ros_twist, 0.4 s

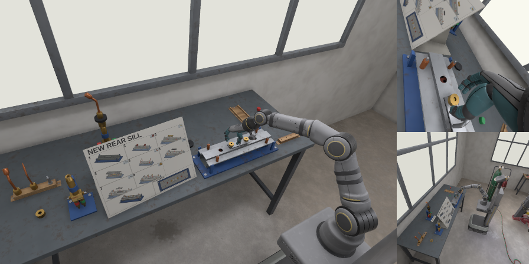R 618 135 117, 0 0 -100, 84 54 0, 38, tips 12 14 104, 20 64 105, 5 64 106. Base. Camera -41 746 960, 63 -39 -67, -48 -88 7

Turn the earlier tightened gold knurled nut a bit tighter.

twist: {linear: {x: 0.000, y: 0.002, z: -0.001}, angular: {x: 0.00, y: 0.00, z: 0.00}}
gripper: {position: 0.038}
thumb: {thumb_x: 0.000, thumb_y: 0.000, thumb_z: 0.000}
index: {index_x: 0.000, index_y: 0.000, index_z: 0.000}
middle: {middle_x: 0.000, middle_y: 0.000, middle_z: 0.000}
cmd_vel: {linear: {x: 0.000, y: 0.000}, angular: {z: 0.000}}
